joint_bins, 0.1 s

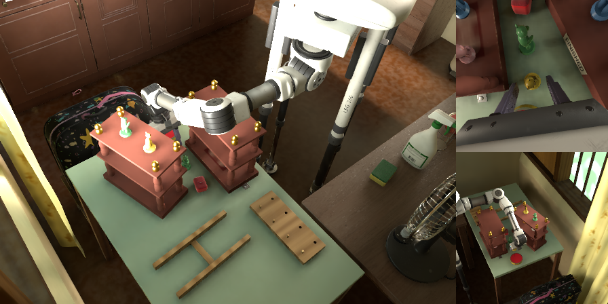R joints 18 94 115 96 -93 -89 -3, 507 -365 35, 13 40 -91, 94 -33 -1, 57. Torso joints 664. Base. Camera 1296 242 1276, -56 -26 -79, -49 87 5

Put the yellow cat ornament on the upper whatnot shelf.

127 127 129 128 130 129 128 132 128 128 128 128
